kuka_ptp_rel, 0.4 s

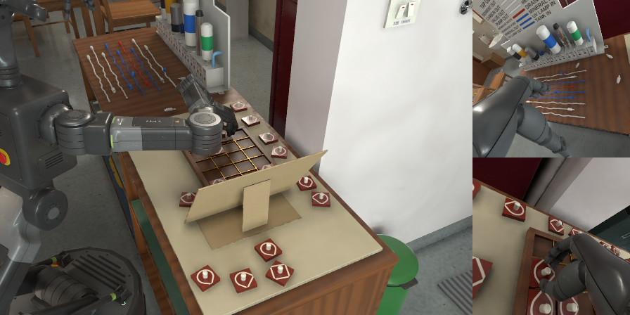R joints 91 57 -90 104 48 -93 102, 543 -355 60, 3 0 -100, 59 -81 2, 27, tips 15 24 124, 24 66 126, 6 66 125, -10 41 62, -21 40 56. L joints 118 38 -55 98 79 -115 54, 468 185 413, 0 0 -100, -100 0 0, 96, tips 15 12 123, 21 -106 124, 4 -106 125, -13 -107 122, -28 -104 102. Torso joints 205. Base. Camera -522 -1042 926, 68 40 -61, 52 -86 1

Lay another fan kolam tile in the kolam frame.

R: PTP_REL {A1 3.70, A2 -0.57, A3 0.03, A4 -14.19, A5 2.94, A6 6.07, A7 -12.10}
R: GRIP(23.3)
R: SET_ring({ring_x 0.2, ring_y 0.1, ring_z 2.5})
R: SET_little({little_x -0.5, little_y -0.2, little_z 1.9})
L: PTP_REL {A1 0.14, A2 -0.08, A3 0.01, A4 -0.16, A5 0.00, A6 -0.06, A7 -0.07}
